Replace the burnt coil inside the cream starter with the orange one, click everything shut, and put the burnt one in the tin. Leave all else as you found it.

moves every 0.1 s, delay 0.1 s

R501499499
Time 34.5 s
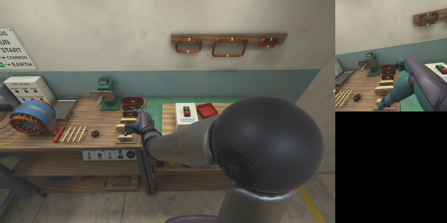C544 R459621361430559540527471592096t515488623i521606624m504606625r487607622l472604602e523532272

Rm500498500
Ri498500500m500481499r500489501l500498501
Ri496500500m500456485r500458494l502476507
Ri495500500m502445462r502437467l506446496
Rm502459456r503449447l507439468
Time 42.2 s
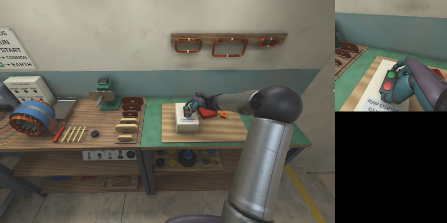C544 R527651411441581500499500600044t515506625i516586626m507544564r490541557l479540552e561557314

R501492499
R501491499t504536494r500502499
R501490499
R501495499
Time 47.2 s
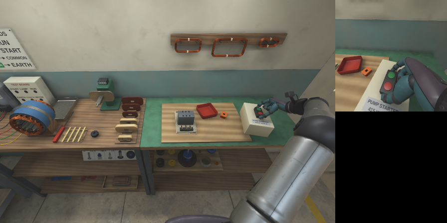C544 R629644399443581512522501598045t514506624i515587626m507545563r490543556l478541551e594577306

R538518495501503500500
R522517496
R509515498
R502513499500500499500
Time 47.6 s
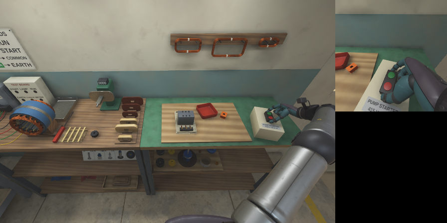C544 R644651397444581515526500597045t515506625i515587626m507545563r490543556l478541551e602592307

R500511499
R499507499
hold
hold
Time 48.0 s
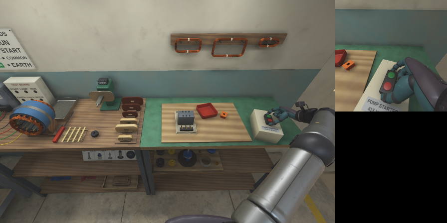C544 R645656397444582515526500597045t515506625i515587626m507545563r490543556l478541551e602595308

R499499499t502518499i501483499
Rt501506500i500494500
Rt500499500i500501500
Rt500497500i500503500
Rt500495500i500505500
Rt500492500i500509500m500499505r500498504l500500503
Rt500495500i500507500m500498507l500499503
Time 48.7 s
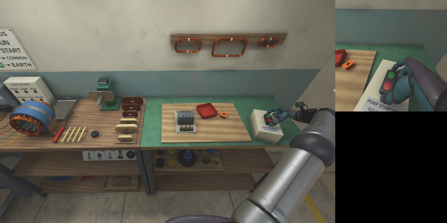C544 R645656397444582515526500597050t515502625i515590626m507545563r490543556l478541551e603595308

Rm500498508r500498507l501498506
Rm499500506r500500504l500499504
Rr500500502
R498497499m500501502r500500502l500500502
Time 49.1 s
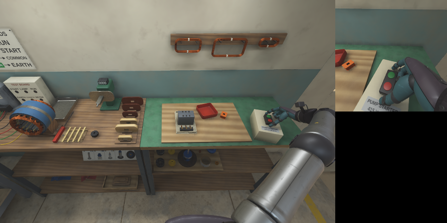C544 R645656397444582515526500597058t515497625i515597626m507543572r490541562l478540556e603595308

R498489499
R496481499m500500501r500500502
R486476500500499500500r500500502l501500501
R473477501500498499500t500504500i500496500r500499502
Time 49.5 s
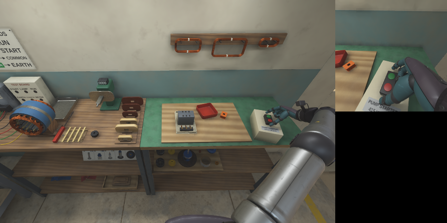C544 R644653397444582515526500597058t515497625i515597626m506544574r490541564l478540558e602593308

R456484504500497498500e479454497
R442491505500496497500t500504500i500496500e474451497
R433497505500496497500t500503500i500496500e471453497
R430499505499495497500t500504500i500495500r500500499e469459499
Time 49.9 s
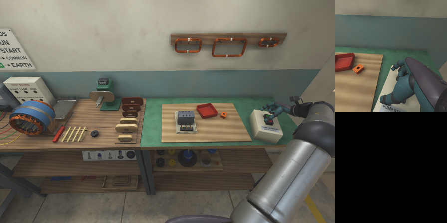C544 R632648399445583513523500597052t515501625i515593626m506543574r490540566l479540559e596579307

R430500505499496497500t500502500i500498500r500501500e469465499
R430500505499495497500t500507500i500493500m500500499r500500499e470470499
R430500505500495497500t499500500i500501500m500500501r500500501
R430499505500495498500
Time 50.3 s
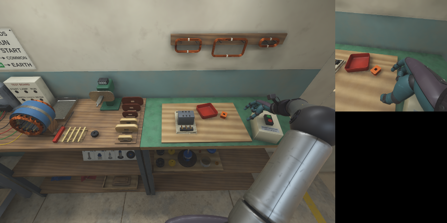C544 R609648401448585510518500598046t515505625i515588626m506543574r490540566l479540559e585565306

R430500505500496498500t500497500m500500501
R430500505500496497500e472482501
R430500505500495497500e473484501
R430500505500495497500e474486502
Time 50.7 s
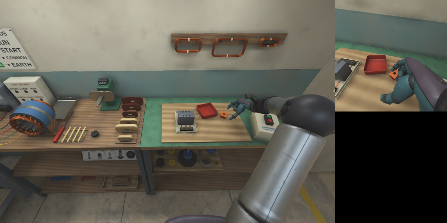C544 R585648403450586507513499599047t515504625i515590626m506543575r490540567l479540559e575558306

R431500506499495497500e473489504
R430500506499496497500
R431500505500496497500
R431500505500496498500
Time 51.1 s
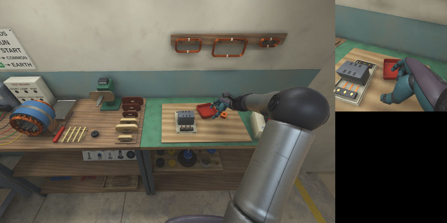C544 R561649406453588503507500600048t515504625i515590626m506543575r490540567l479540559e566553307

R432499505500495498500e472496506
R435500505500495497500e472498507
R446499504e477499506
R461499502500498498500
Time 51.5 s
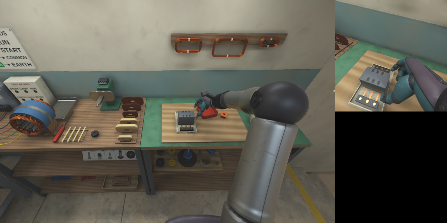C544 R540649407455589501502500600048t515504625i515590626m506543575r490540567l479540559e556551309

R478499501
R491500500500499500500
hold
hold
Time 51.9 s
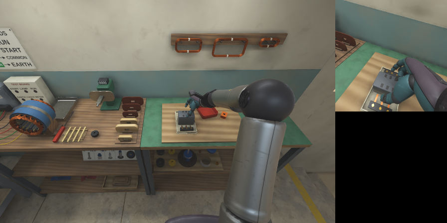C544 R527649409457590500499500600048t515504625i515590626m506543575r490540567l479540559e551551310

hold
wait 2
R501499499
R502499499
hold
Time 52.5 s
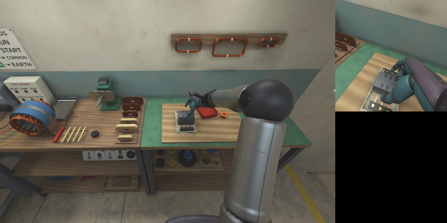C544 R527649409456590500499500600048t515504625i515590626m506543575r490540567l479540559e551551310

hold
hold
hold
R500504501
R500510503
